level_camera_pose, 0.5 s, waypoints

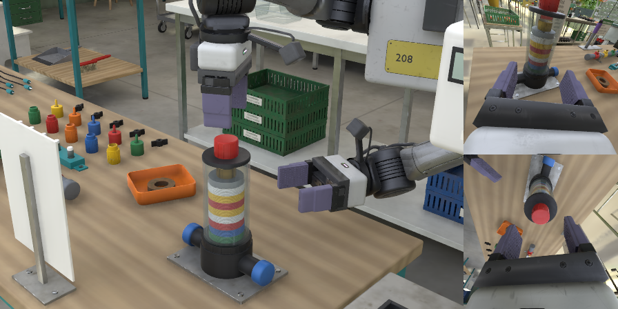R -8 309 841, 0 100 0, -27 0 -96, 73. L 103 458 879, -95 0 -33, -33 0 95, 74. Base. Camera 582, 0 41 91, 100 0 0
R498577460500600500473500404073 L526614470405500467467500595074 B500500500

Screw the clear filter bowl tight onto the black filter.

R498566460500600500473500404080 L527614470405500467467500595074
